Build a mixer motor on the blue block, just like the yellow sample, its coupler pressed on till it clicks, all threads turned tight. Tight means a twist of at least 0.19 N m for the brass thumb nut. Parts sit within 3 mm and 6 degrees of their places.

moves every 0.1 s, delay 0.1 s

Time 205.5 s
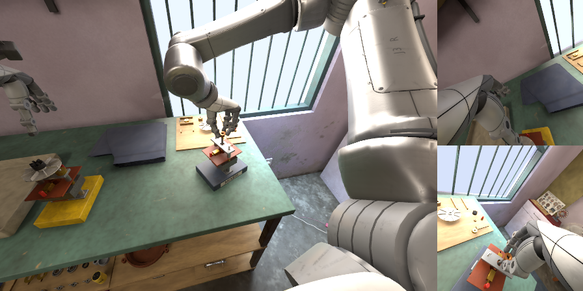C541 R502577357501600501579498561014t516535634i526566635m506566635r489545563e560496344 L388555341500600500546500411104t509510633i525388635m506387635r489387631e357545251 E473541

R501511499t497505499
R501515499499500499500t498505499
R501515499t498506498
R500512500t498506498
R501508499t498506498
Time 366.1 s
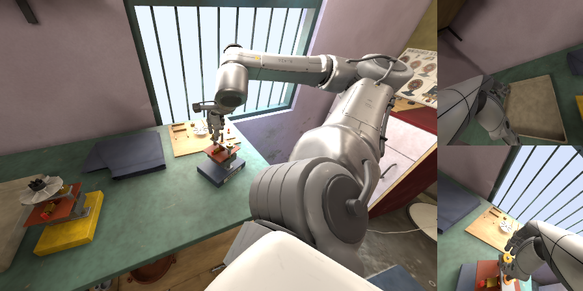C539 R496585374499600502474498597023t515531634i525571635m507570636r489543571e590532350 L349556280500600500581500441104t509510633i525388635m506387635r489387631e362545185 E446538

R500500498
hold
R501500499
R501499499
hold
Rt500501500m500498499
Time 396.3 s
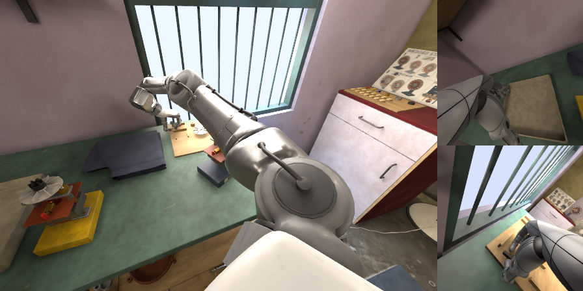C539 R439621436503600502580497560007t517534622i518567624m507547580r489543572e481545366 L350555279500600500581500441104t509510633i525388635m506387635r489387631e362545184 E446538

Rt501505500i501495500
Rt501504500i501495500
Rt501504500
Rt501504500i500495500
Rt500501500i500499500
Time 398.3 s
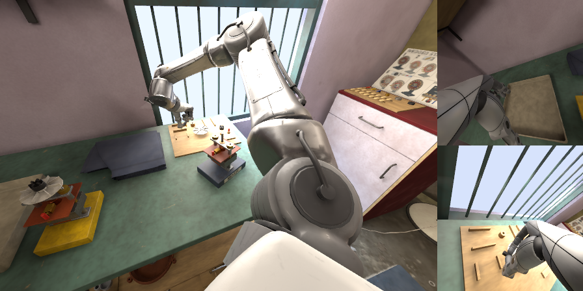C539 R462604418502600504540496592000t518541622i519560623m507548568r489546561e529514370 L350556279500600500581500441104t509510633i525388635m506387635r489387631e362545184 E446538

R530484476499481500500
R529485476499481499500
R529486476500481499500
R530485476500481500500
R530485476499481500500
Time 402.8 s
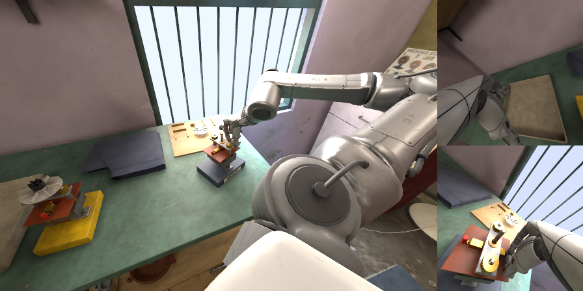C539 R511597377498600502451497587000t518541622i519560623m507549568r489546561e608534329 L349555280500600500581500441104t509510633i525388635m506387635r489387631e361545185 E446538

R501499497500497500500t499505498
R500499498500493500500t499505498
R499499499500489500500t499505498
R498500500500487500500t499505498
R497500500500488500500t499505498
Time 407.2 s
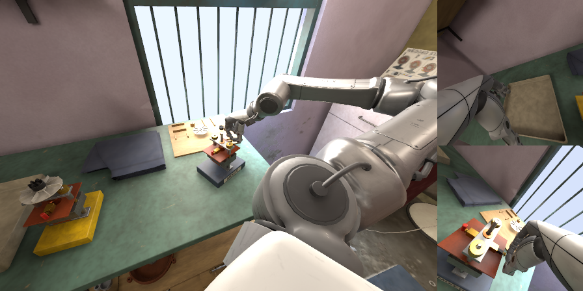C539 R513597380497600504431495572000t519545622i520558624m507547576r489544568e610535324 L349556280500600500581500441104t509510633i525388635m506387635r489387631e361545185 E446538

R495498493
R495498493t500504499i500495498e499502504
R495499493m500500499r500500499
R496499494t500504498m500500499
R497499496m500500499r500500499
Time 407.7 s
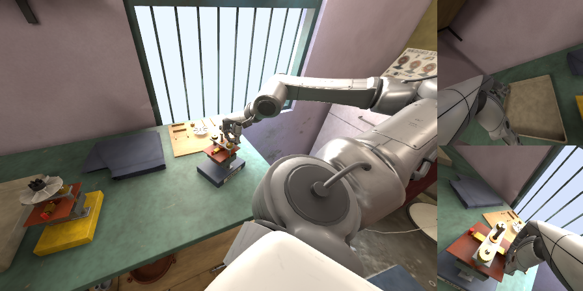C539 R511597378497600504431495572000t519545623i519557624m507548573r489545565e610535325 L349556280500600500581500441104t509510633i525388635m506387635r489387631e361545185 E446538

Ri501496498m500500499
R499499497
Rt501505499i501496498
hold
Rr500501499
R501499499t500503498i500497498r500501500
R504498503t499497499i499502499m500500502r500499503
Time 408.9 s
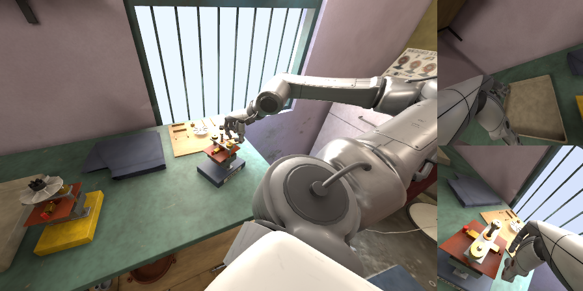C539 R514596381497600504431495573006t517535622i518567624m507546577r489544571e611535324 L349556280500600500581500441104t509510633i525388635m506387635r489387631e362545185 E446538

R503507534500509500500m500501502
R499512544500512499500
R498514549499514499500e477491535
R499515552500515499500
R499514553501515500500
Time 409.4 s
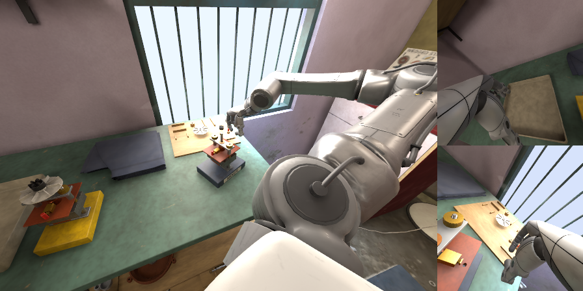C539 R516601401498600502444497583008t517533622i518568624m507546580r489543571e604532335 L349556280500600500581500441104t509510633i525388635m506387635r489387631e362545185 E446538

R499514550501514500500
R499513547500514499500
R499510539500511499500
R499506526501507500500
R501503513502504500500
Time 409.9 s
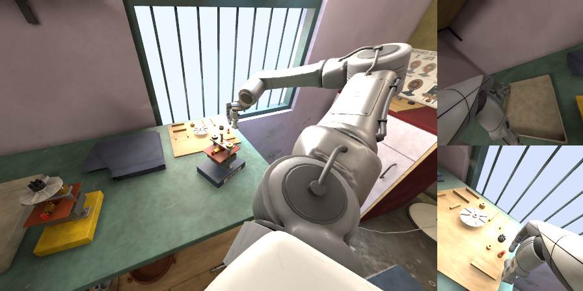C539 R515609428499600500467500594008t517533622i518568624m507547580r489543571e586526352 L349556279500600500581500441104t509510633i525388635m506387635r489387631e362545184 E446538

R501500504
R500498500501501499500
hold
hold
R500499499
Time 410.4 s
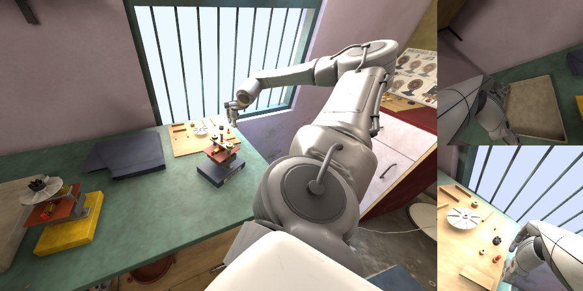C539 R515609430500600501470499595008t517533622i518568624m507547580r489543571e585526353 L349556279500600500581500441104t509510633i525388635m506387635r489387631e362545185 E446538

hold
hold
R496503498
R493507497
R493512497
R495515497
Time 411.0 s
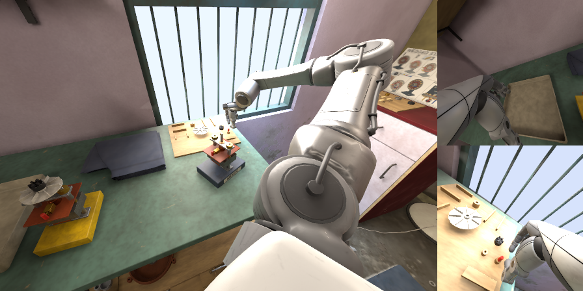C539 R513611430500600501470499595008t517533622i518568624m507547580r489543571e583526354 L349556280500600500581500441104t509510633i525388635m506387635r489387631e362545185 E446538

R497514498
R500511499
R501506499
hold
R500499498
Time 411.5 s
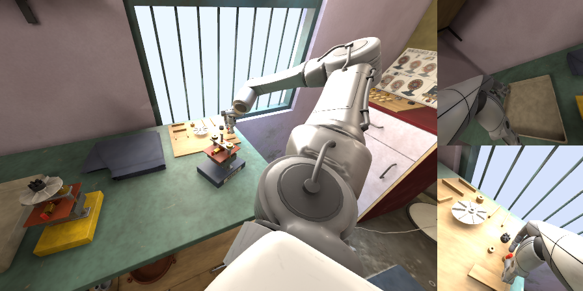C539 R512618430500600501470499595008t517533622i518568624m507547580r489543571e580526357 L349556279500600500581500441104t509510633i525388635m506387635r489387631e362545184 E446538

hold
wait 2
Rt500503500i500496500
R501498498t501505500i501495500
Ri501495500
Rt501505500i501495500
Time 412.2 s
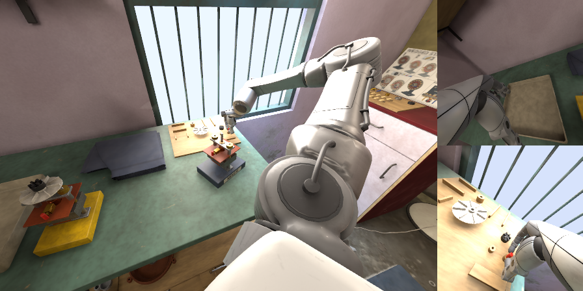C539 R512618429500600501470499595003t517537622i519564624m507547580r489543571e580526357 L349556279500600500581500441104t509510633i525388635m506387635r489387631e362545184 E446538

Rt501505500i500495500
Rt501505500i500495500
R500498498t500502499i500497498
R500496498t500504498i501495496m500500498r500501498
R500492499t501507497i502492495m500500496r500500497
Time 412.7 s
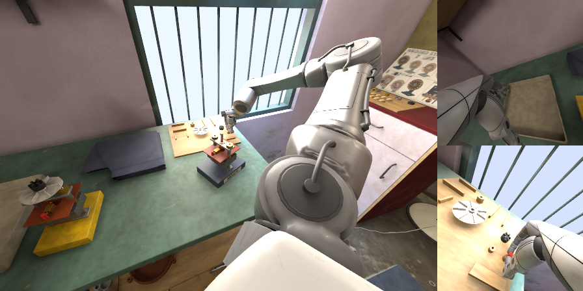C539 R512618429500600502470499595000t518539622i519561624m507547580r489543571e580526357 L349556279500600500581500441104t509510633i525388635m506387635r489387631e362545184 E446538

R500488498t500507497i501493496r500500497
R500482496t500508497i501493497m500500497r500500497
R500478493500499501500t500507498m500500497r500500497
R500478483501496501500t500507498m500500497r500500497
R499480472501492500500t500507498m500500497r500501497
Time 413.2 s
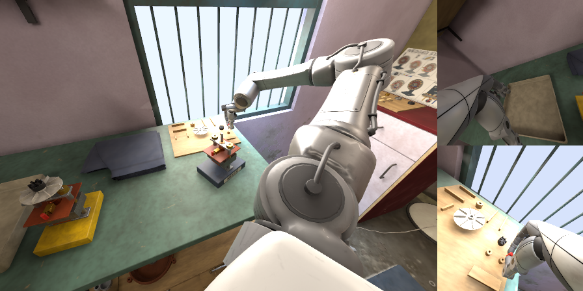C539 R512609426499600502468498595000t518540622i519560623m507547574r489544566e586526352 L349556279500600500581500441104t509510633i525388635m506387635r489387631e362545184 E446538

R499482461500489500500t500507498m500500497r500501497
R499482455500488500500
R498482452500487501500t500507498m500500497r500501497
R498482451500486501500t500507497m500501497e525510474
R498483450500486501500t500507497r500501498
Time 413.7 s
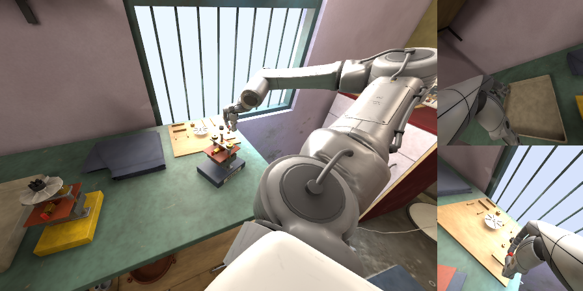C539 R511600404498600504448496585000t518540622i519560624m507547569r489545561e600529339 L349556280500600500581500441104t509510633i525388635m506387635r489387631e362545185 E446538

R498483451500487501500t500507497m500501499r500501499
R498483453500487501500t500507498m500501499
R499484456499488500500t500507498e516508478
R499487464499490500500t500507498
R499491473499492501500t500507498
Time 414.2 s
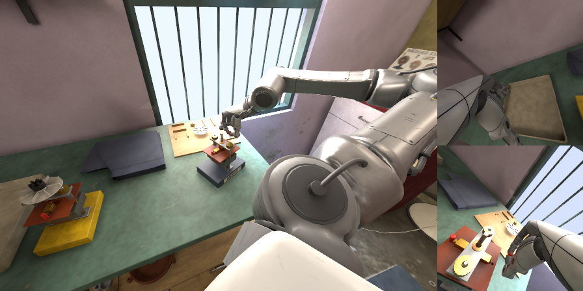C539 R511592381497600505431494572000t518540622i519560624m507549568r489546560e609533326 L349556280500600500581500441104t509510633i525388635m506387635r489387631e361545185 E446538

R499497484t500507498
R500501492499498500500t500507497
R500502497t500507497
R500500498t500507497
Rt499507498
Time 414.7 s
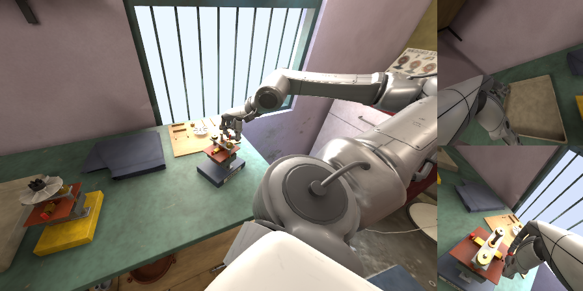C539 R510592377496600504428494569000t518541622i519560624m507549568r489546560e610533324 L349556280500600500581500441104t509510633i525388635m506387635r489387631e361545185 E446538

Rt499507498
Rt499507498
Rt499507498
Rt499507497
R500501499t499507497
R500502499t499507497
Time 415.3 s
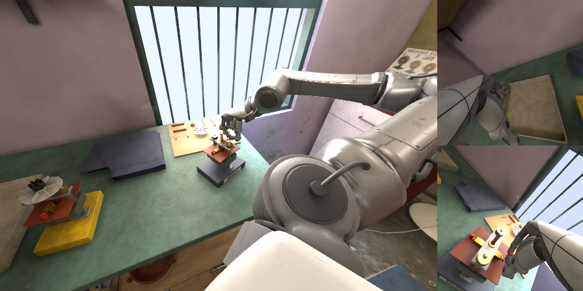C539 R510592377496600504428495569000t518541622i519560624m507549568r489546560e610533324 L349556280500600500581500441104t509510633i525388635m506387635r489387631e361545185 E446538

R501503498t499507498
R501504498t499506498
R500504498t499506498
R500502499t499507498
R500500499t499507498
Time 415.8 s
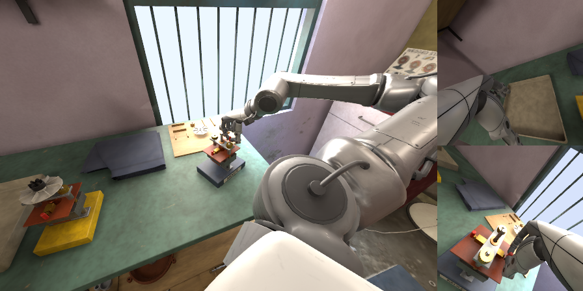C539 R510594377496600504428495569000t518540622i519560624m507549568r489546560e610533325 L349556280500600500581500441104t509510633i525388635m506387635r489387631e361545185 E446538

Rt499507498
Rt499507497
Rt499507497
Rt499507497
Rt499507498
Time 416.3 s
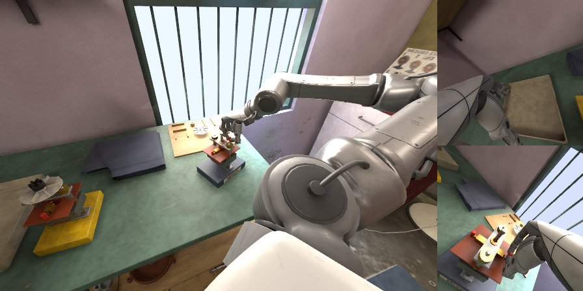C539 R510594377496600504428495569000t518541622i519560624m507549568r489546560e610533325 L349556280500600500581500441104t509510633i525388635m506387635r489387631e361545185 E446538

Rt499506498i501492496
R500500499t499506498
Rt499507498
R500500499t499507498
R500500499t499507498
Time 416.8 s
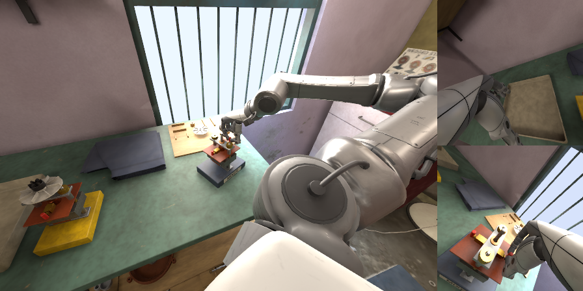C539 R510595377496600504428495569000t518540622i519560624m507549568r489546560e610533325 L349556280500600500581500441104t509510633i525388635m506387635r489387631e361545185 E446538

Rt499507497
R500500498t499507497
Rt499507498
R501500498t499507498
Rt499507498
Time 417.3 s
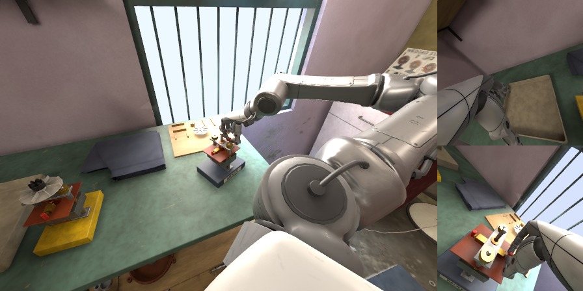C539 R510595377496600504428495569000t518540622i519560624m507549568r489546560e610533325 L349556280500600500581500441104t509510633i525388635m506387635r489387631e362545185 E446538

Rt499507497
R500499499t499507497
R500500499t499507497
R500501499t499507498
Rt498507498
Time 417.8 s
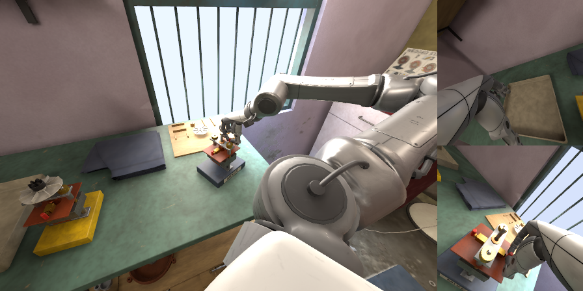C539 R510596377496600504428495569000t518540622i519560624m507549568r489546560e610533325 L349556280500600500581500441104t509510633i525388635m506387635r489387631e362545185 E446538

Rt498507498
Rt498507498
Rt498507497
Rt498507497
Rt498507497
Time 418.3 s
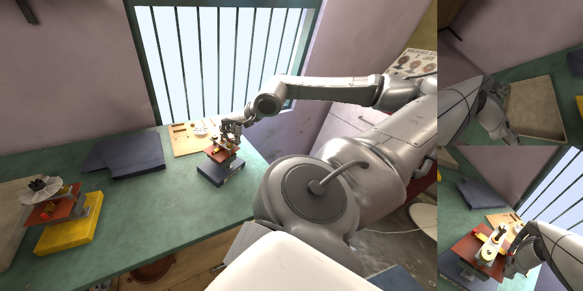C539 R510596377496600504428495569000t518540622i519560624m507549568r489546560e610533325 L349556280500600500581500441104t509510633i525388635m506387635r489387631e361545185 E446538

Rt498507498
R500500499t498507498
Rt498507498
R500501498t498507497
R500501498t498507497
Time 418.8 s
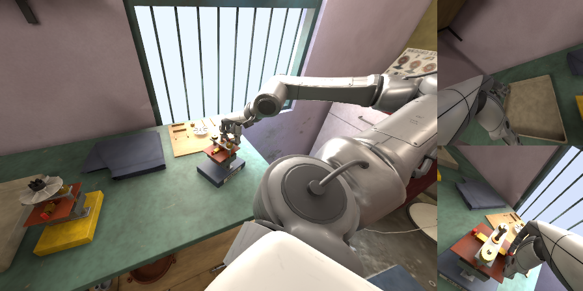C539 R510596377496600504428494569000t518540622i519560624m507549568r489546560e610533325 L349556280500600500581500441104t509510633i525388635m506387635r489387631e361545185 E446538

R500501499t498507497
R501500499t498507498
Rt498507498
Rt498507498
Rt498507498
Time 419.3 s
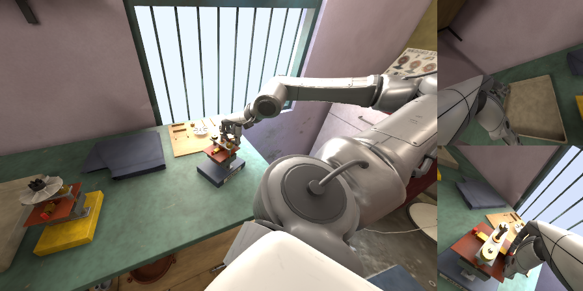C539 R510597377496600504428495569000t518540622i519560623m507549568r489546560e610533325 L349556280500600500581500441104t509510633i525388635m506387635r489387631e361545185 E446538

Rt498505498i501494497
Rt499502499i500498499
Rt500499500i500501500
hold
Rt500499500i500501500
Rt500499500
R500498499t500497500i500503500
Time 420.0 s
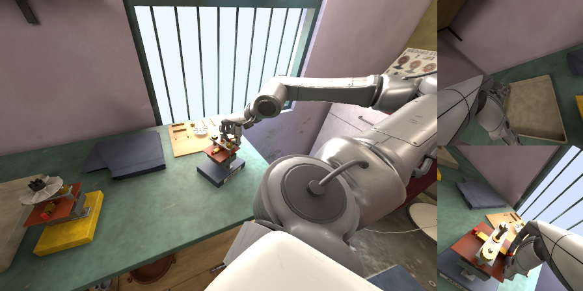C539 R510597377496600504428495569001t518538622i519562624m507549568r489546560e610533325 L349556280500600500581500441104t509510633i525388635m506387635r489387631e361545185 E446538

R500495498t499495500i499506500m500499504r500499503
R500492498m500499506r500499506e500503501
R500490499t500498500m500500506r500499506
R500491499m499500507r500499506
R501494499m499500506r500499505
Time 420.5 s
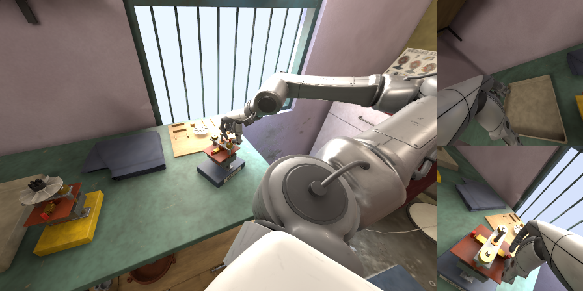C539 R510594377496600504428494569008t517534622i518568624m507548575r489545567e610534325 L349556280500600500581500441104t509510633i525388635m506387635r489387631e361545185 E446538

Rm500499504r500499504
Rm500500502
Rm500500502
R500499498
Rt499497503i500504504m500500505
Rt497485510i501518511m499505524
Rt494469513i503533512m498530547
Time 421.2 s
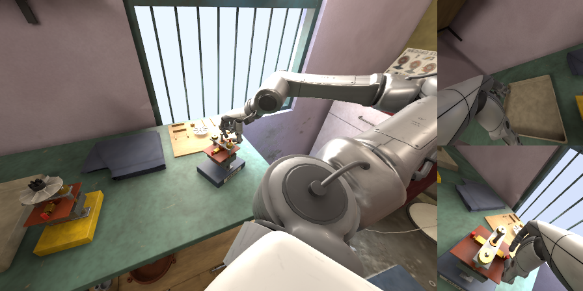C539 R510593377496600504428495569011t516532624i518572627m507546583r489544571e610533324 L349556280500600500581500441104t509510633i525388635m506387635r489387631e361545185 E446538

Rt493464507i506534505m499557547
Rt495472500i506523499m501553527
Ri505511498m502537507
Rm501516500
Rt500498500m501507500
